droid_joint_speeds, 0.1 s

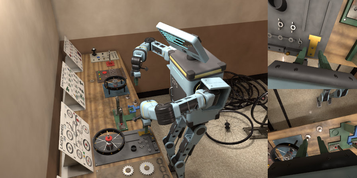R joints 99 76 -95 134 -94 87 -122, 308 -324 175, 2 -1 -100, -1 100 -1, 34. L joints 103 21 -123 112 -98 60 91, 347 87 44, 0 0 -100, -1 -100 0, 41. Torso joints 516. Base. Camera 678 1125 1166, -19 -79 -58, -97 24 -1

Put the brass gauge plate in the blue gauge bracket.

[0.00, 0.01, 0.00, 0.01, 0.00, 0.00, 0.00, 0.69, -0.15, -0.05, -0.05, -0.11, -0.14, -0.07, 0.03, 0.63, 0.000, 0.000, 0.000, 0.00]
